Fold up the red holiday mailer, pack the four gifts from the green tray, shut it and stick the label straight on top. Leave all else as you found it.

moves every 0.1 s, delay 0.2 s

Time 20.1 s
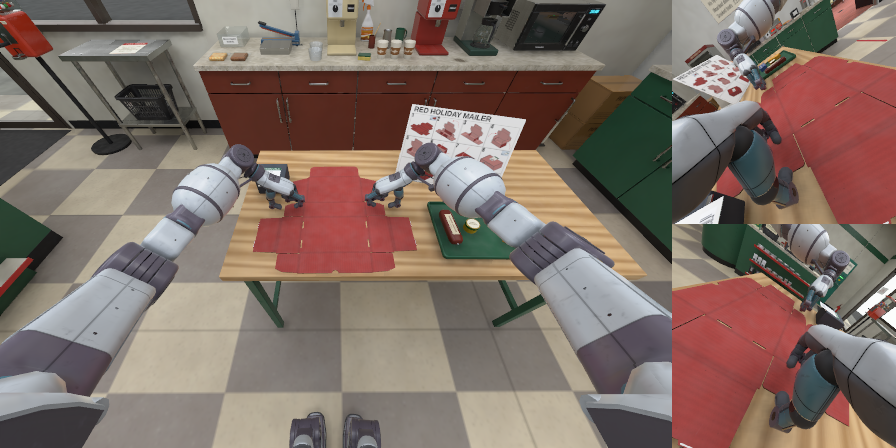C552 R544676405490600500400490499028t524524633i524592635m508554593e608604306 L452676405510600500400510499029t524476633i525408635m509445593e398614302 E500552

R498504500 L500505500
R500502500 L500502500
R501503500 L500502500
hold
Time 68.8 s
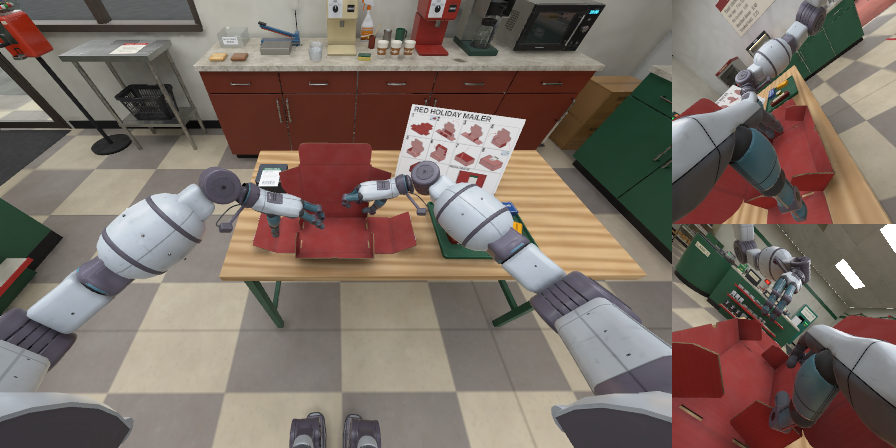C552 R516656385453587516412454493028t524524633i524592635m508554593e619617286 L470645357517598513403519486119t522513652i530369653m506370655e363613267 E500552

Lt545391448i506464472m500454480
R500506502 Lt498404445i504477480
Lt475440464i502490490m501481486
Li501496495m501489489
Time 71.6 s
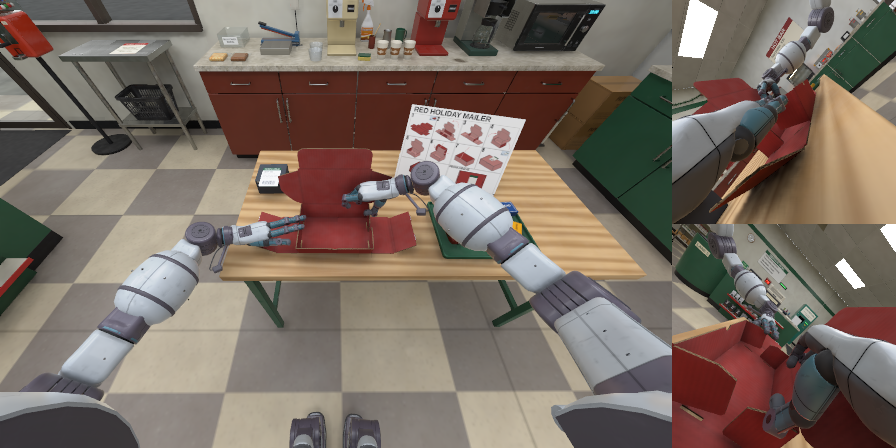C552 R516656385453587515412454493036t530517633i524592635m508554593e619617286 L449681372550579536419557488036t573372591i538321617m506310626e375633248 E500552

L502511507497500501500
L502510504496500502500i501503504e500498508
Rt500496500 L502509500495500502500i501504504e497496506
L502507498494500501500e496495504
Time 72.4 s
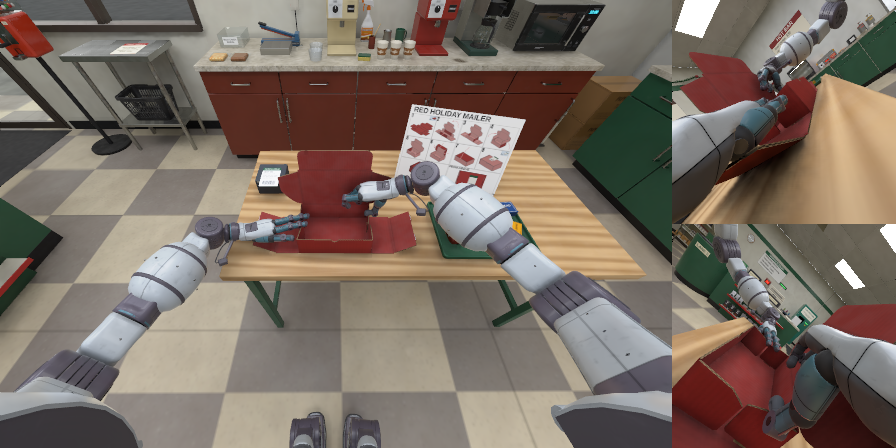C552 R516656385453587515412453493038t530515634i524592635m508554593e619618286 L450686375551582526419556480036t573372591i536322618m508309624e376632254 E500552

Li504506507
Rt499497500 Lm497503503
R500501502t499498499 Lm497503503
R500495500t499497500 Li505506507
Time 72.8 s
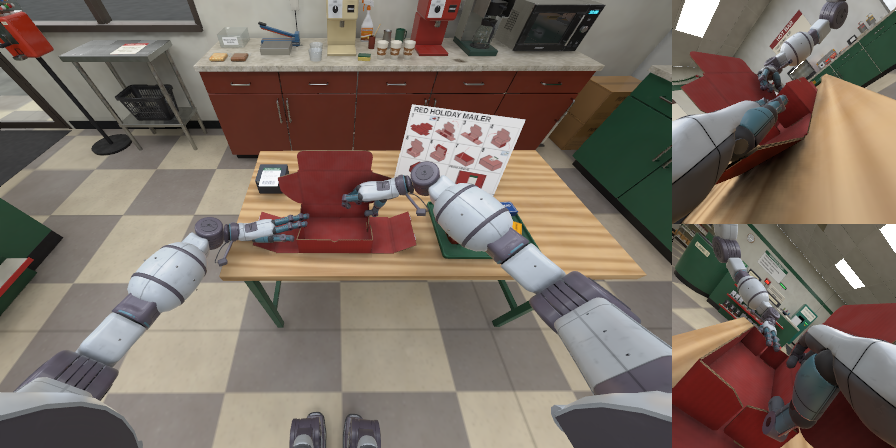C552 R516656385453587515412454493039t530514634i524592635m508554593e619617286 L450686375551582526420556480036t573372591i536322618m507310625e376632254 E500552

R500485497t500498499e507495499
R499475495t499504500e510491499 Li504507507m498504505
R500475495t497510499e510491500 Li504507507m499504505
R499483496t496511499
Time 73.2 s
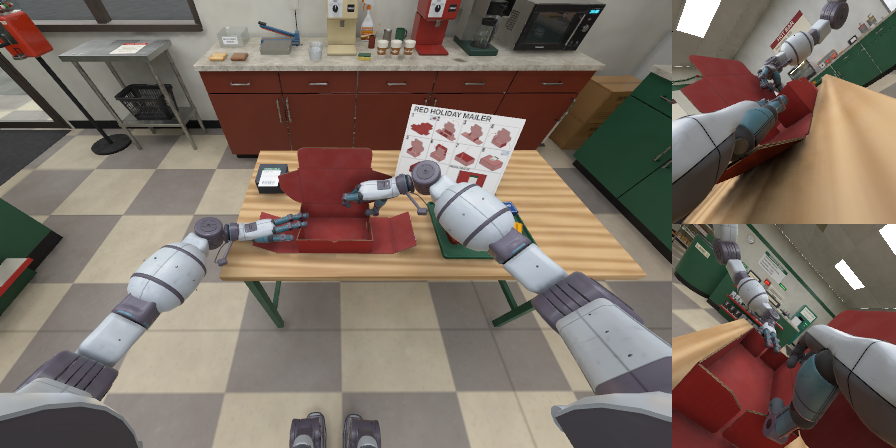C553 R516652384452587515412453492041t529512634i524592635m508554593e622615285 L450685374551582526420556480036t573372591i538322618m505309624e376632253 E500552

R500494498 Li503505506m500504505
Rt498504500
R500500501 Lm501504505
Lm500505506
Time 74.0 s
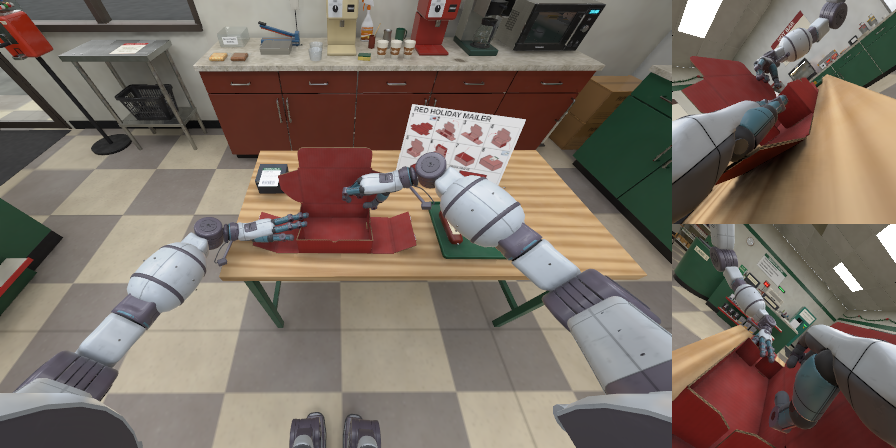C552 R516646382452586515412453492029t524524633i524592635m508554593e623614285 L450685374551582526420557480036t573372591i538322619m506310625e376632253 E500552

R499502498 Li503505505
R499502499
Lm499505506
hold
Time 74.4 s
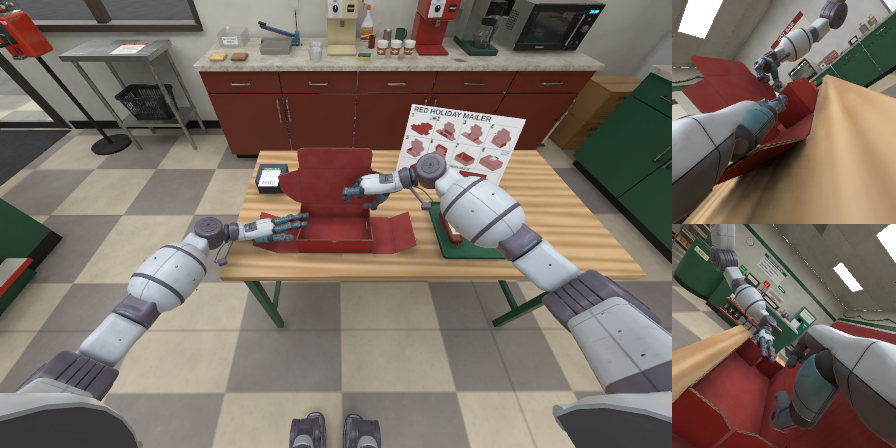C552 R516646382452586515412452492029t524524633i524592635m508554593e623614285 L450685375551582526420557480035t573372591i538323620m507310625e377633253 E500552

hold
Ri500501501 Lm499505505
Rt500496507i500507509m500501509 Lm498506507
Rt501484517i501520518m499507532 Lm498505506
Rt499472519i502531517m497538555 Lm498506506
Rt498468512i505528509m498564551 Lm498505505
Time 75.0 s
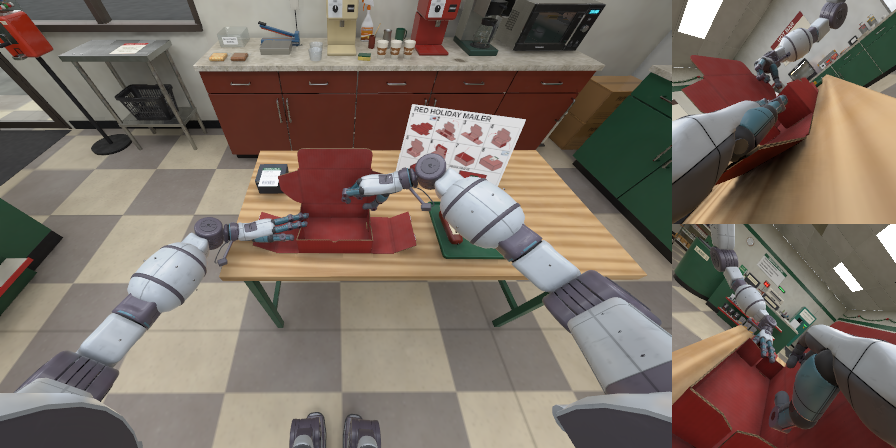C552 R516646382452586515412453492033t524522637i524597641m508554598e623614285 L450685375551582526420557480035t573372591i538323620m507310625e377633253 E500552

Rt498477503i503511502m500565530 Li503504505m498505505
Rt498489499i503505499m499537507 Lm498505505
Rt498496499m500520500
Li502504505
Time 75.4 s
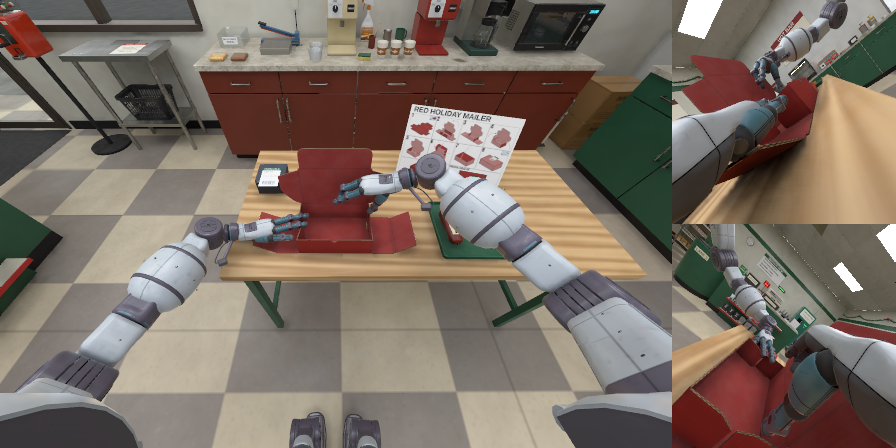C552 R516646382452586515412453492113t523488653i528627654m506618655e623614285 L450685374551582526420557480035t573372591i538322619m507310625e377633253 E500552

Rt499501500i501498501m499499500 Li502504504m498506506
R503500500499501500500t500505501i500492501m499491499 Li502503504m498504505
R507500498496503499500t500508501i500488501m500489499
R515499495492507498500t500510501i500488500m500490500 Li502506506
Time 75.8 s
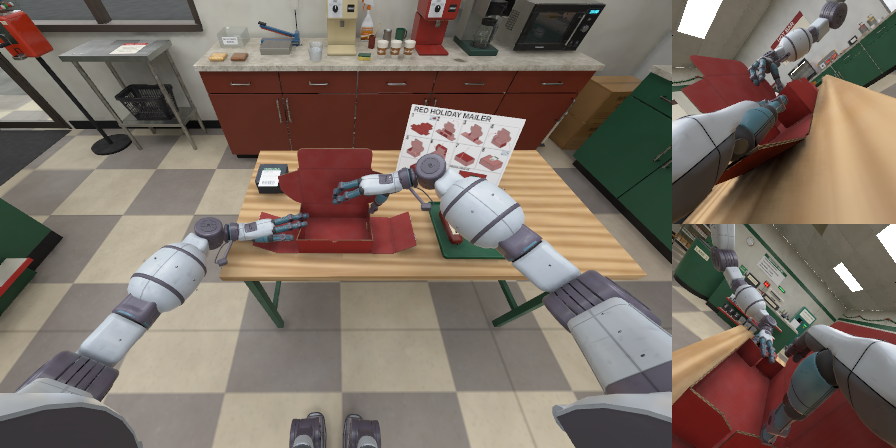C552 R516646382452586515412452492119t521488652i530629654m506626655e624614285 L450685374551582526420557480035t573372591i538322619m506312626e377633253 E500552

R521497493489510497500t500510500i500490499m500490500 Li502508508
R526497492486512496500t500511500i500490500m500489500 Li502508507
R526496491485513495500t500511500i500489500m500489500 Li503505505
R527496491485514495500t500511500i500489500m500489500e526478489 Li503505504m499505506
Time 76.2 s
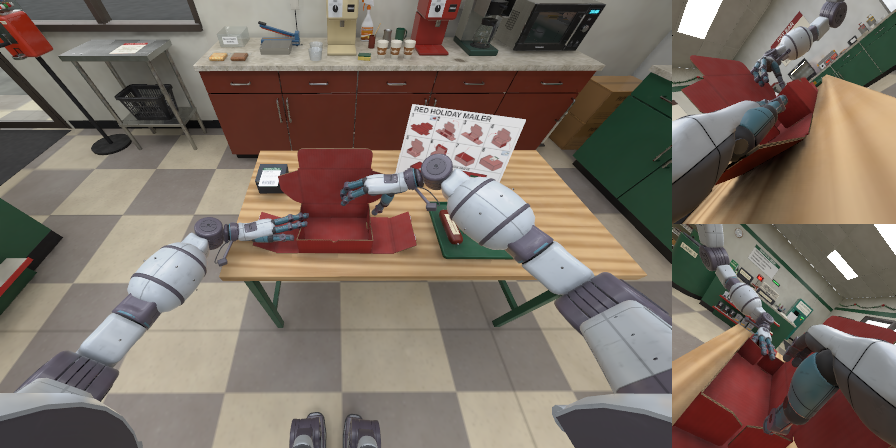C552 R522645379456589510411455507093t522500653i530613654m506613654e631610281 L450685374551582526420557480035t573372591i537323620m506311626e377633253 E500552

R526496491486513495500t500511500i500489500m500489500e525477489
R527496492486513496500t500511500i500489500m500489500 Li503506506
R526496492485513496500t500510500i500495500m500495500
R526495492485513495500t500510500i500495500m500495500
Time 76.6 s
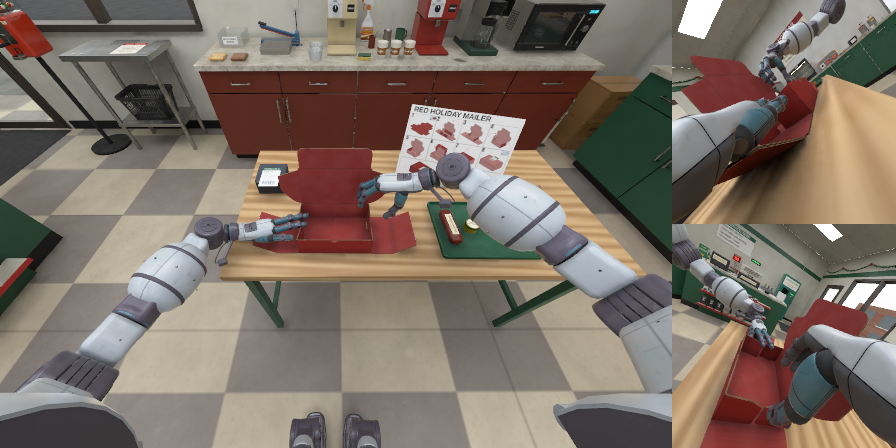C552 R533644375463593499412466532066t522513653i530599654m506599654e640602277 L450685375551582526420557480034t573372591i537324620m506310625e377633253 E500552

R526495492485513495500t500499500i500499500m500499500 Li504506506
R526495492485513495500t500508499i500491499m500495499 Li504506506
R526495492485513496500t499500500i500499500m500499500
R526497494486514497500t500504500i500498500m500498500
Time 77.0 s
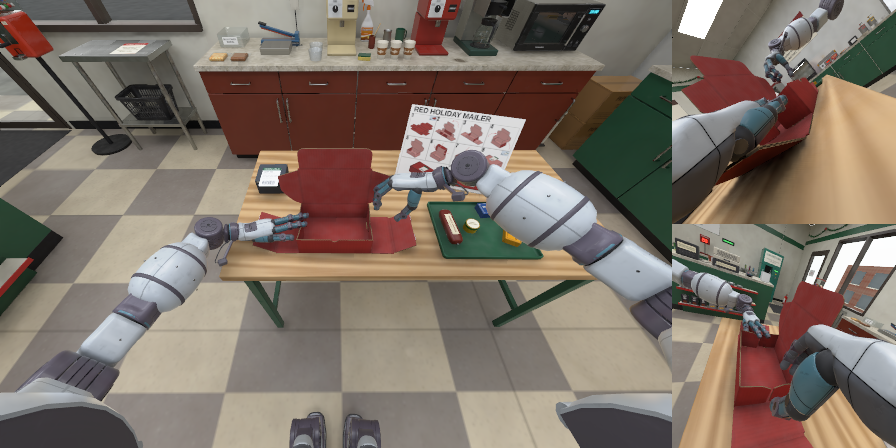C552 R544642371468594485418480553053t521520653i530594654m506594654e647594273 L450685375552582526420557480034t573372591i537324620m506310625e377633253 E500552

R528500495487515499500t501511499i500494500m500496500 Lm498506506
R529505496490516502500t500499500i500501500m500501500 Li504505506
R529508498493517506500t500499500i500501500m500500501e517489475
R528513500496517509500
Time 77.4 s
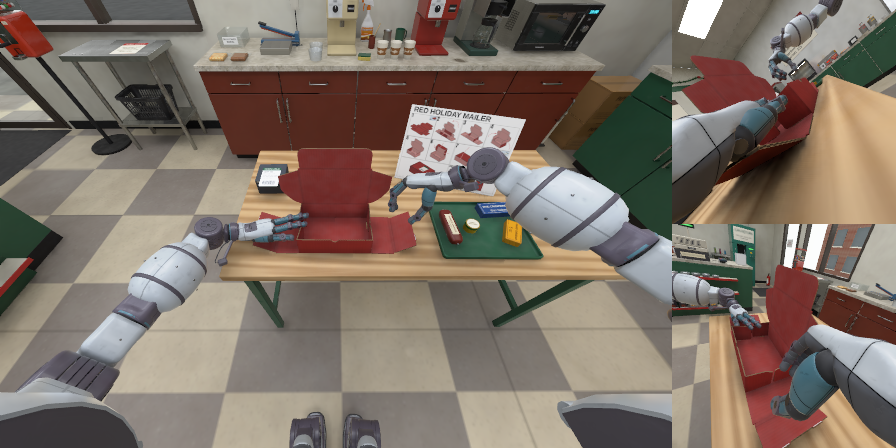C552 R555641368466591474430494571040t522528653i530588654m506590654e653589267 L450685375552581526420557480034t573372591i537324620m506311626e377633253 E500552

R528515502498517510500 Li504504505
R526517502499517511500
R525516503500517511500 Li504504505
R525516503500517511500 Li504504505
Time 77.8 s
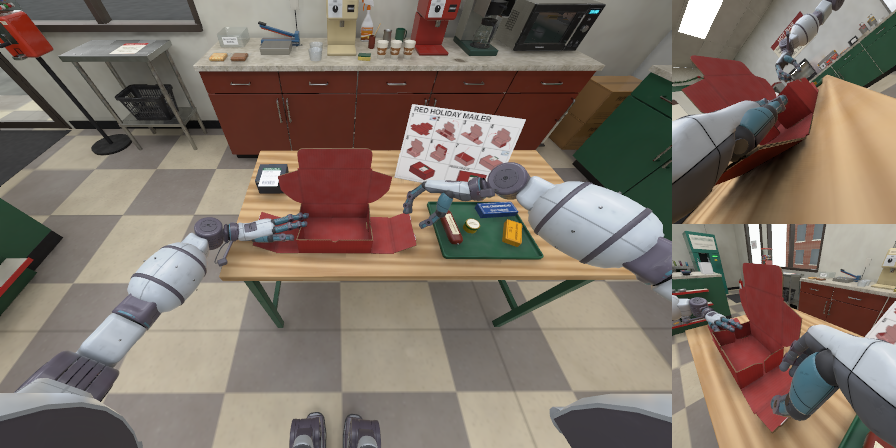C552 R565645368450584479450491586046t521525653i530591654m506591655e658587256 L450685374552582526420557480034t573372591i538323620m506311626e377633253 E500552

R524517503499517511500 Li504504504m498504505
R522524504499517510500 Li504505506
R519532507499517508500 Li503507507m498504505
R512542510498513504500e492519496 Li503505505
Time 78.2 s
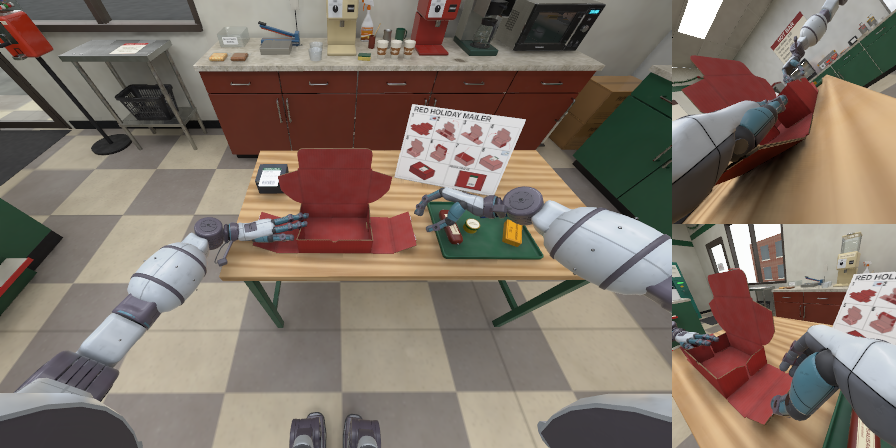C552 R575651369434575492473486595046t521525653i530591654m506591655e660588246 L450685375551582526420557480035t573372591i538322619m506311626e377633253 E500552

R503548513497509500500e488521508 Li503507507
R490543512498504498500e486520514 Li504504504m499505505
R479530509
R471513505503497499500 Li503504504
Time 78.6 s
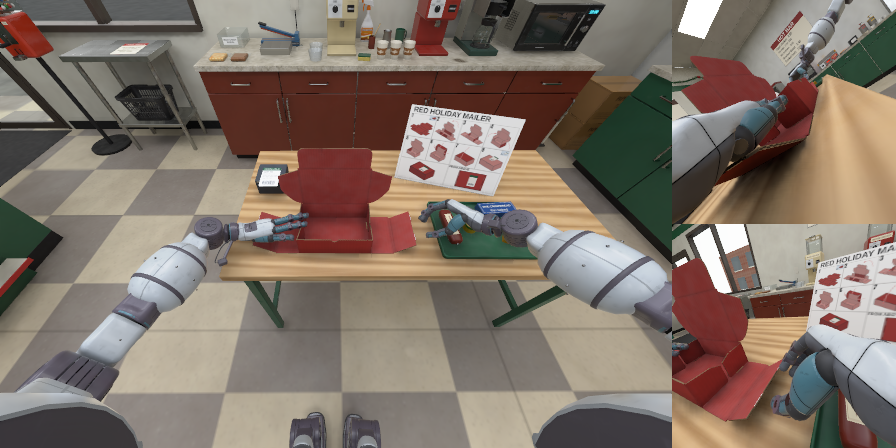C552 R579668373430572501490489599046t521525653i530591654m506591655e656597247 L450685375551582526420557480035t573372591i538323620m506310625e376633253 E500552

R467503503505494500500 L500506498
R471497502509491502500
R479491503513489503500
R486491503515488502500
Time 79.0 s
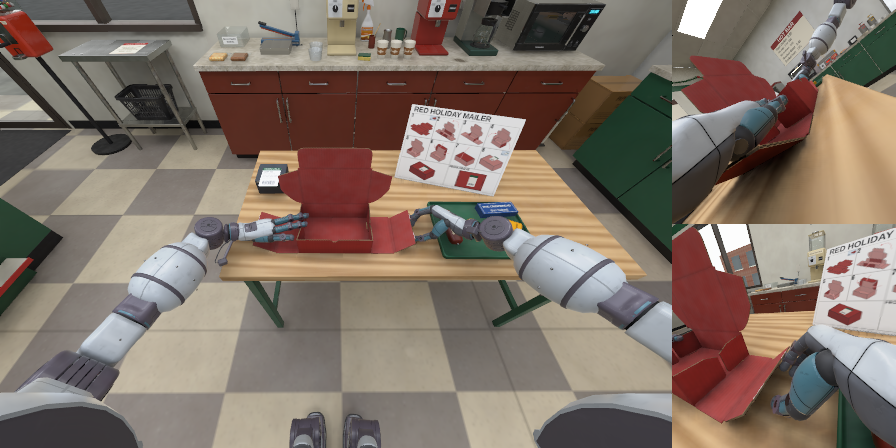C552 R567673375430572501485484598046t521525653i530591654m506591655e650605250 L450685375551582526420557480035t573372591i538323619m506311626e377633253 E500552

R489491504515487502500 Li503505505
R490493504515487501500i501501500
R490495504516487501500i501501501 Lm499505506
R490495505516487501500 Li503505506
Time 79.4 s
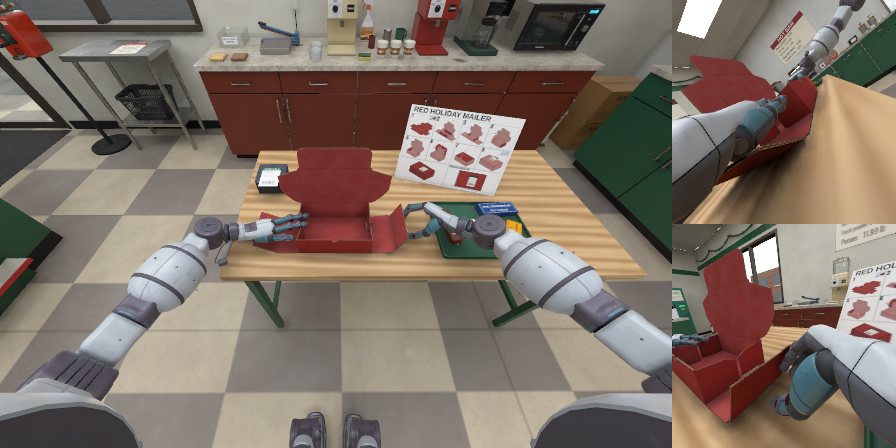C552 R562669377428569503470465588046t521525653i529590654m506591655e642617249 L450685375551582526420556480035t573372591i538323619m506311626e376633253 E500552

R490495505516487501500e479518511 Li502505506m499504506
R490495505516487500500i500502500
R489495505516487500500 Li502505506
R488495506516488500500 Li503504505m498506507
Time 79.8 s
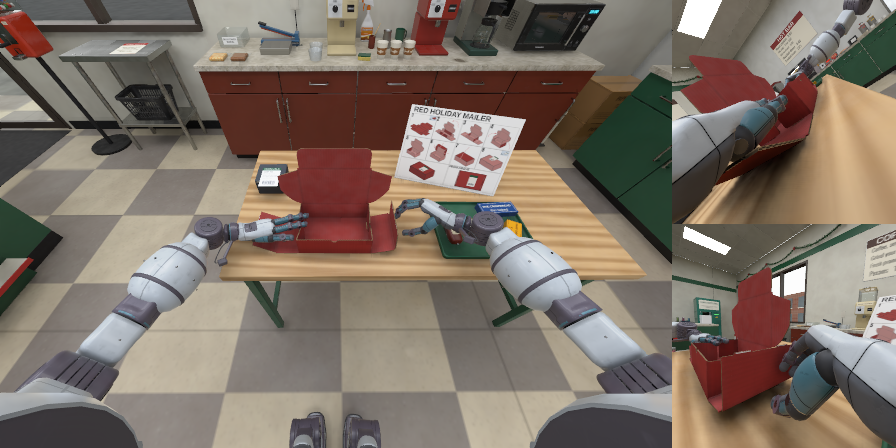C552 R559666378427568506456446572046t521525653i530590655m506591655e633625252 L450685375551582526420557480036t573372591i538323620m507309624e376633253 E500552

R487495506516488500500
R486496506516488500500 Li503504504
R484496507516488500500 Li503505505m496505505
R483497507516489499500 Lm496506506
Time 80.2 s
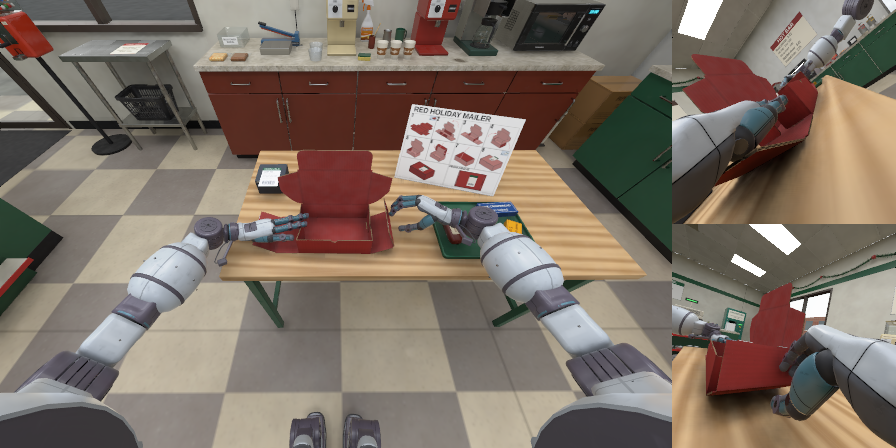C552 R554663380425566510446431549046t521525653i530591654m506591655e625629258 L450685375552581527420557481035t573372591i537323620m508310626e377633253 E500552

R483496507516489499500e484502522 Li503504504m496505504
R484496507516489499500e486500522 Lm496506505
R482495507517489499500e486499522 Lm496505504
R481495507517490497500e487499519 Li504503504m496504503
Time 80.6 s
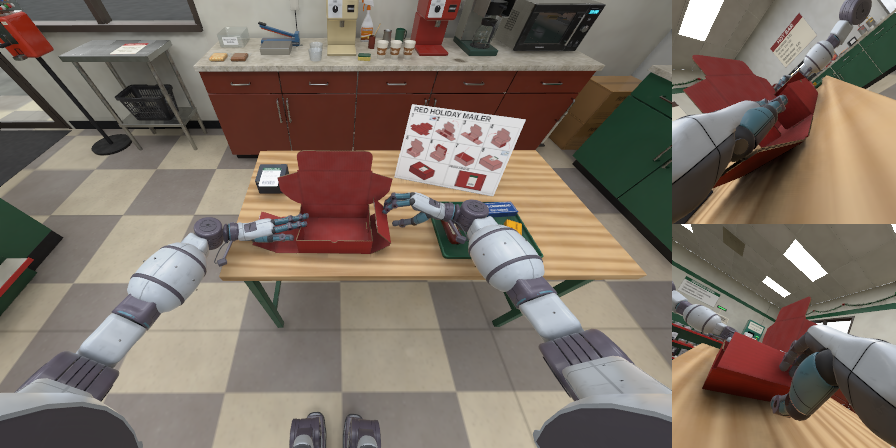C552 R548661383423563514441423523046t521525653i530592655m506591655e618631267 L450685375552581527420557481034t573372591i537323620m507311627e377633253 E500552

R478493506517491495500 Li504503504m496504502
R478493505517492493500 Lm496503501
R477492505517493491500 Li503505505m496502500
R478493504516496489500 Lm498502500
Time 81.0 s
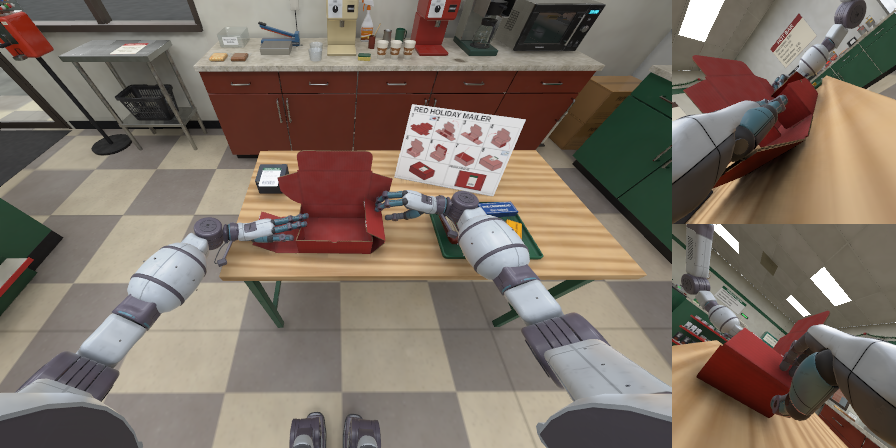C552 R541658385424562519437423496047t521525653i530592655m506591655e614631273 L450685374552581527420557481036t573372591i538321618m505311627e377633253 E500552

R479492502516498488500i501499500 Lm500504501
R481494499515501487500 Lm501505503
R483495498513504486500 Lm502503503
R486498497512506485500e518494488 Lm502499500
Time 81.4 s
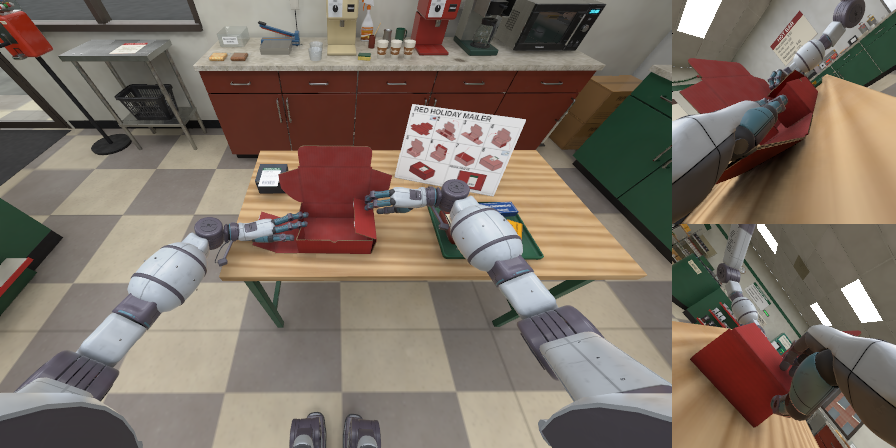C552 R532655386432567530427436476047t521525653i530592655m506591655e615630273 L450686374551582526420556480034t573372591i538322618m503313624e377633253 E500552

R489499497511508485500 Li502506507m502500502
R490502496510509485500 Li502507507m501500502
R490504495510510485500i499500500 Li502507508
R492507495511510485500i499501501 Li502507508m501500501
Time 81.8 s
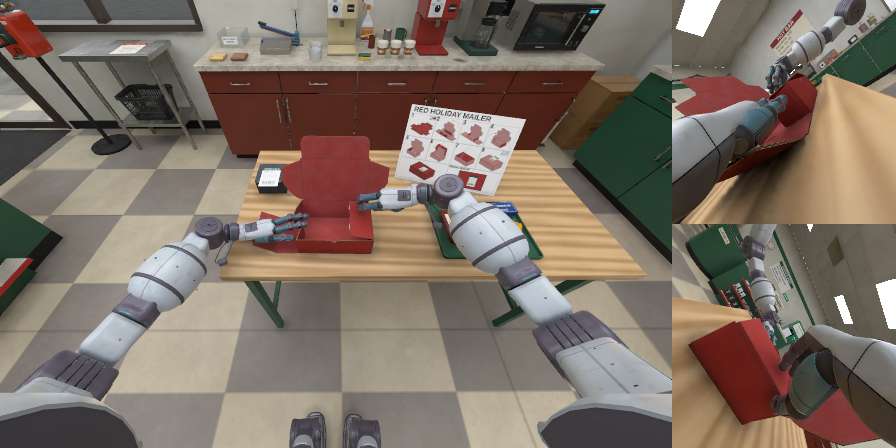C552 R528654386450573547413457475046t521525653i531591654m506591655e622627268 L450686374551582526420556480034t573372591i538321617m506313627e376632253 E500552

R493511495511510486500 Lm501499500
R494515496511511487500i501503501 Li502507508m500498499
R494519496511511487500 Lm500498498
R495524497511511487500i502504501 Li503508508m500498498
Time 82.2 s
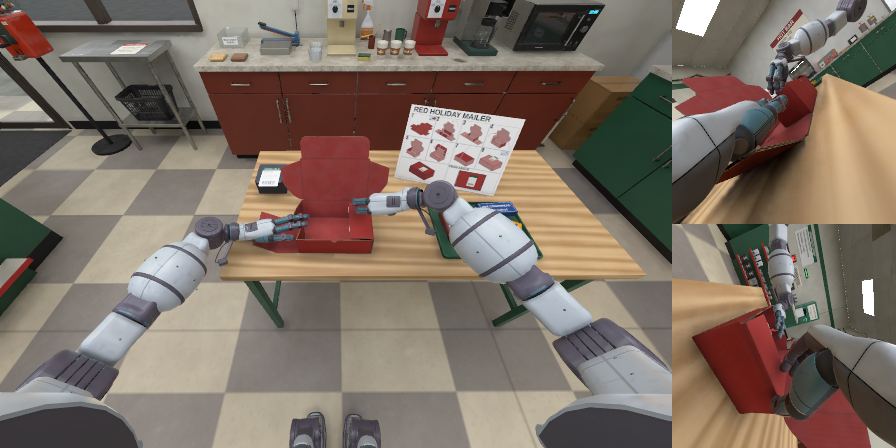C552 R526654385472572563404478482045t521525653i528589654m506591655e627625264 L450686375551582526420556479034t573372591i537322618m506313628e376632254 E500552

R495529498511511487500i502505502
R497534500508510489500i504505502
R498539502504508490500i506507502
R500543505500506491500i508508503 Li505507508
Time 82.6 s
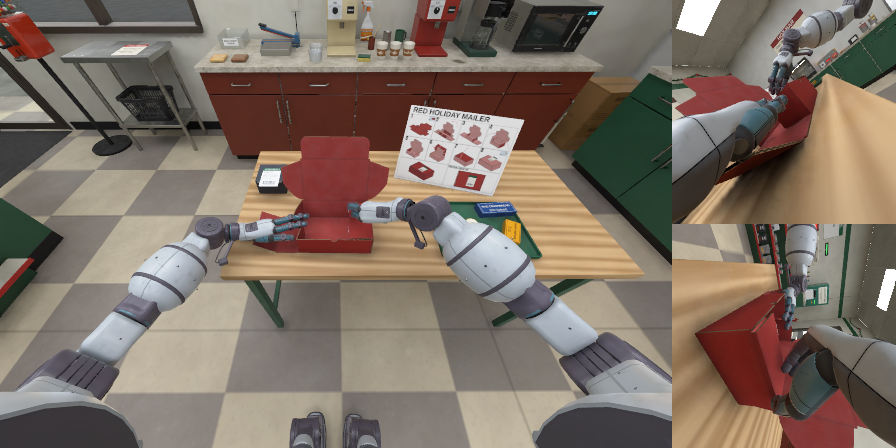C552 R525655384490561578401491494044t521524653i524587653m506591655e625631257 L450686376551582526420556479035t573372591i536323619m506311626e377633255 E500552

R500548506498504491500i510508503 Li506507508
R500505506499500500500i511509504 L500504505499500500500
Ri512509504m500500499 Li507508508
Ri513507502 Li506508508
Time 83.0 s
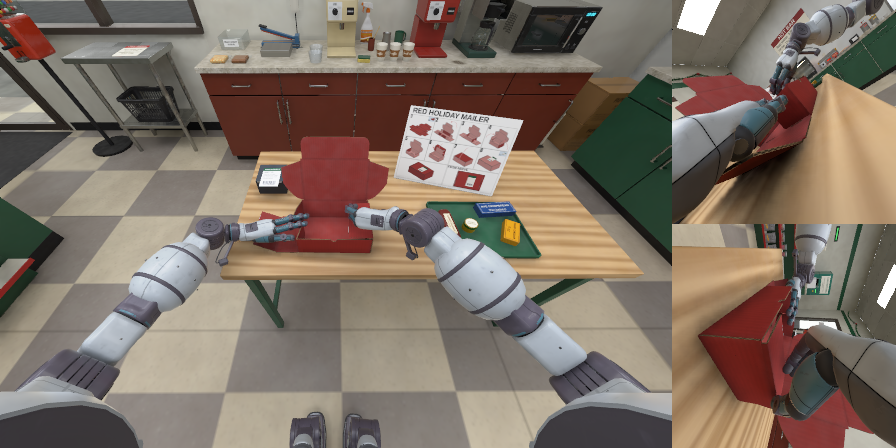C552 R525656384496554584400492500045t521524653i522588653m505591655e623634253 L450686376551582525420556478035t573372591i535322619m506310625e377633256 E500552

R498508506i510504501
hold
Ri507503501 L500502500i501505506
L500497501i500504505
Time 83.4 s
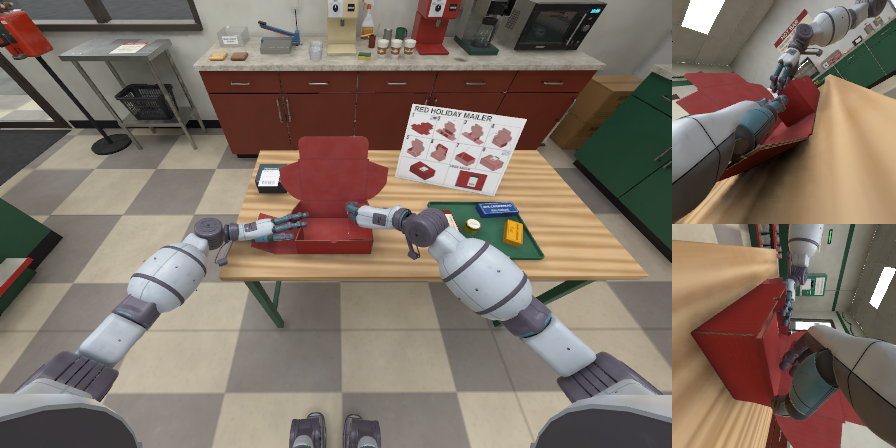C552 R524653382493555583401490499047t521524653i532593656m506591654e624632252 L450685375552582525421557477034t573372591i541325621m507310625e377633254 E500552

Ri505502500 L499490500i500504504
L495480498503501501500i499504504
Ri504501500 L488474497505500501500i498503503
Ri504501500 L474478493509500501500i498496496
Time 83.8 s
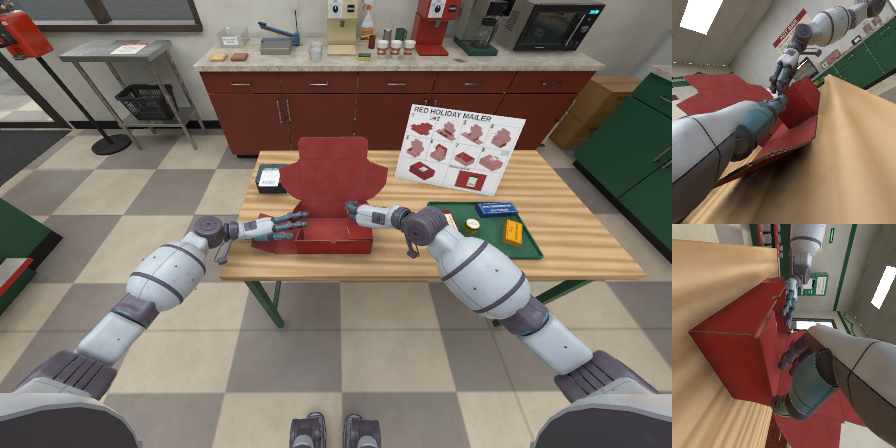C552 R524653383493555583401490499047t521524653i533593656m506591654e624633252 L450682374551582525420556478032t573372591i540328626m507310625e374631253 E500552

L462487490512500500500i498494493e485494473
Ri503500500 L457493489510497497500i499494493e488496470
L462492492504494494500
Ri502499500 L477493496495492492500
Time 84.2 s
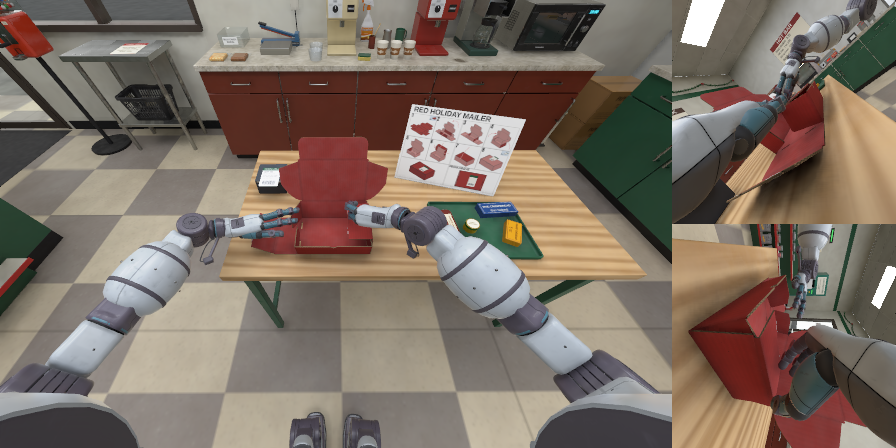C552 R524653383494555583400490499048t521524653i533593655m506591654e624633253 L438674372550579536420558485034t573372591i538325622m507310625e368629244 E500552

L493495501488491491500
Ri501499500 L503496504484491491500
Ri501499500 L506497505483492491500
Ri500498500 L506497504483492491500
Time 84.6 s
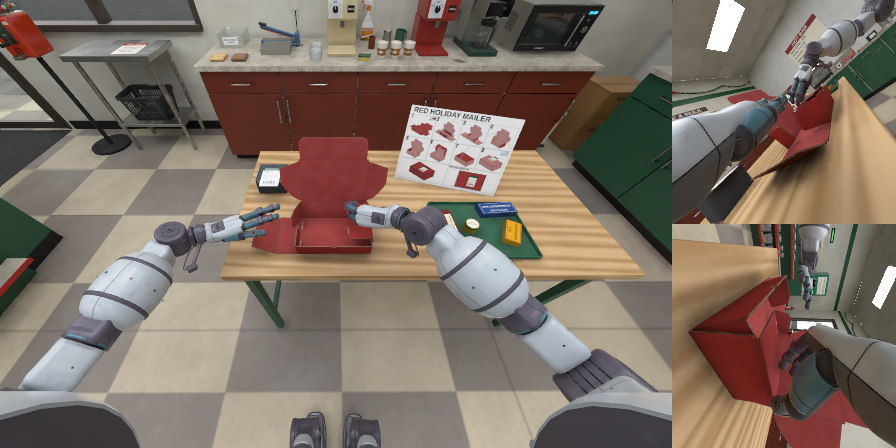C552 R524654383494555583400490499047t521524653i532593655m506591654e624633253 L431670371555576536429565472035t573372591i538323620m506310626e367628240 E500552

L506497504483492492500e493493502
L505496504484492492500e491492501
L505496504484492491500e492492501
Ri502497500 L506498503484491491500
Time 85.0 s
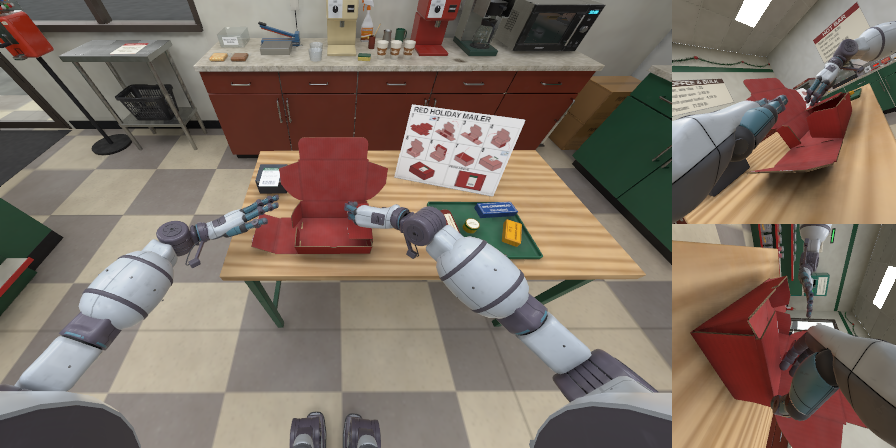C552 R524654383494555583400491499047t521524653i530593655m506591654e624633253 L433668372560576524441563449035t573372591i538323620m506310626e364625241 E500552

Ri502497500 L506497504484491491500
L506497503484492492500
L507497503484492491500
Ri502496500 L506496504484492491500
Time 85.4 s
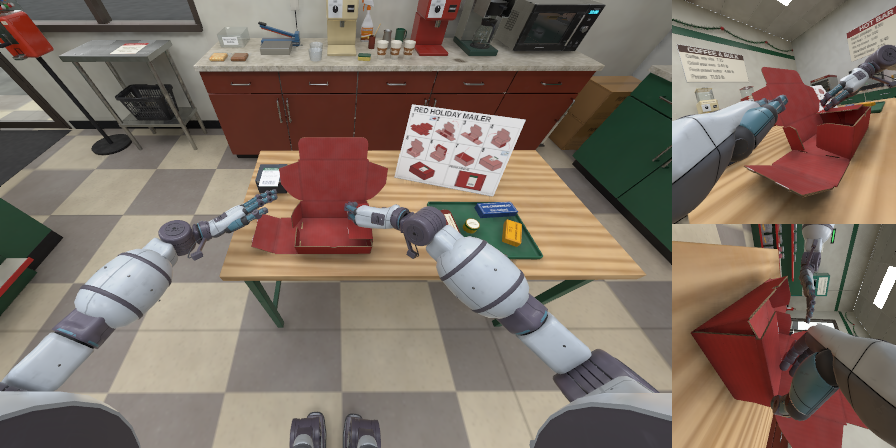C552 R524654383494556583400491498047t521524653i530593655m506591654e624633253 L436666373567572516457556429035t573372591i538323620m506310626e361622241 E500552

L506498503483492491500
L506497504484492492500
L506498503484491492500e488484505
Ri502496500 L507496503484491492500
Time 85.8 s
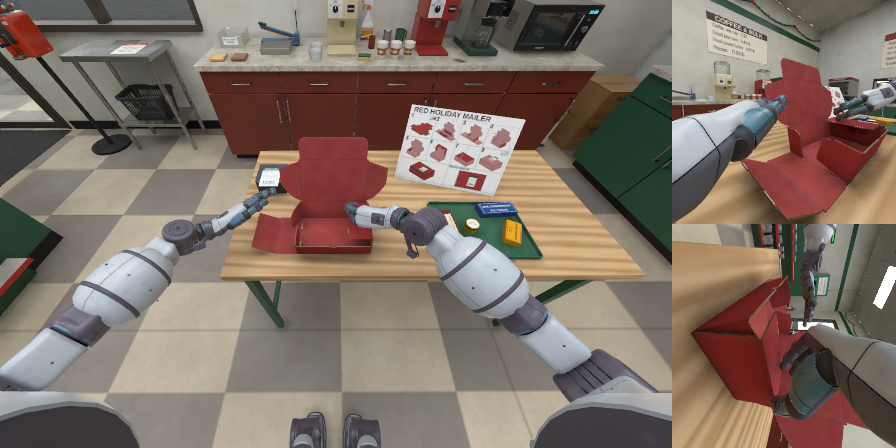C552 R524654383494556583400491498047t521524653i530592655m506591654e624633253 L439664373575566508472542414035t573372591i538323620m506310626e358618243 E500552

L506496503483492491500
L507497502483492491500
L506497502484492492500
Ri502495499 L507496503484492492500
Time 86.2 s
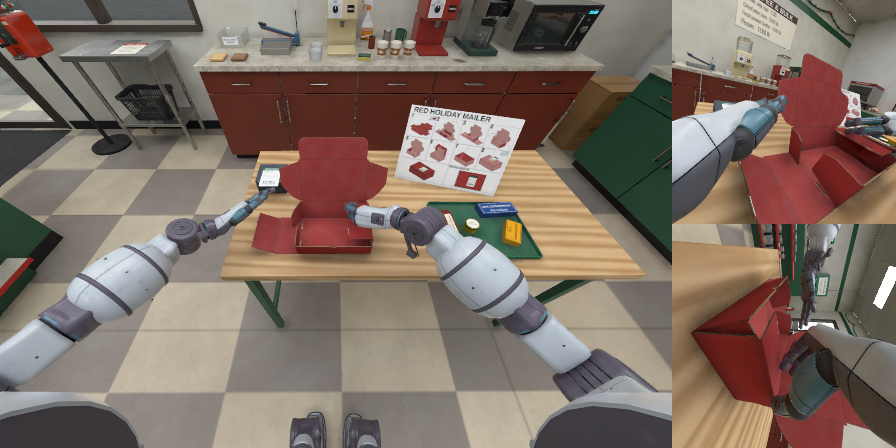C552 R524654383494556583400491498047t521524653i530592655m506591654e624633253 L442662374582557503487524404035t573372591i538323620m506310626e354612246 E500552

L506497503485492492500
L505497503488494494500
L503499501492496496500
L502500501496498498500
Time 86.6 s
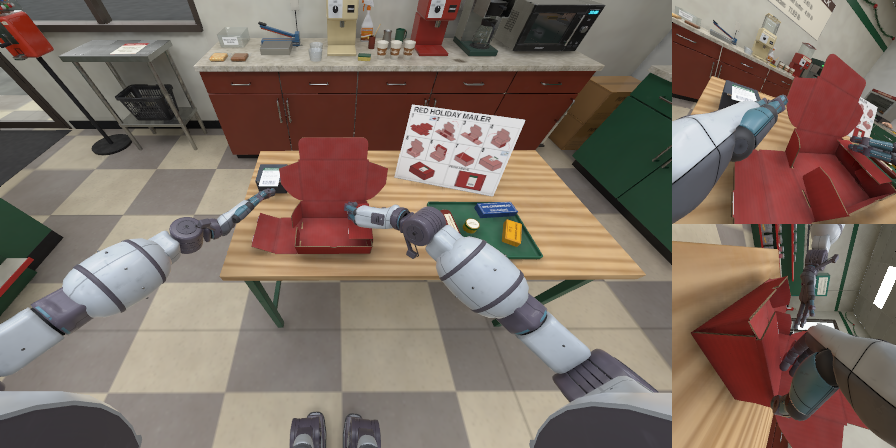C552 R524654383494556583400491498047t521524653i530592654m506591654e624633253 L444660375588548501500503400035t573372591i538323620m506311626e350605250 E500552

hold
hold
Ri502495500
L500501501
